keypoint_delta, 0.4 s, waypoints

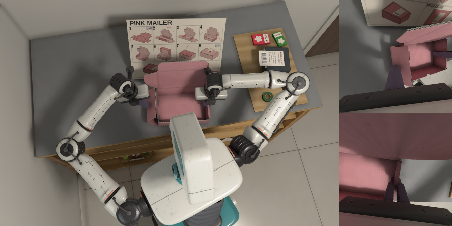R 175 1350 496, 0 100 0, 100 0 6, 9. L -99 1287 476, 30 95 3, 95 -30 7, 0. Base. Camera 1373, 0 95 32, 100 0 0

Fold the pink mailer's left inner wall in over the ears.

R500510501509500501492500500 L556482504494510496413510493 B500500500
